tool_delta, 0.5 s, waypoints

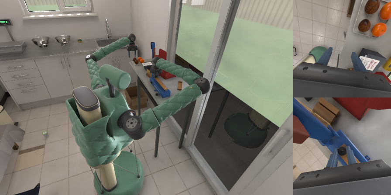R 110 786 1391, 4 93 37, 99 0 -12, 25. L -155 721 1742, -1 100 0, 93 0 37, 60. Base. Camera 885, 1 61 79, 100 -2 0

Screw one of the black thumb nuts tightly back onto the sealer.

R500499500494500514490 L501500500500500500500 B500500500
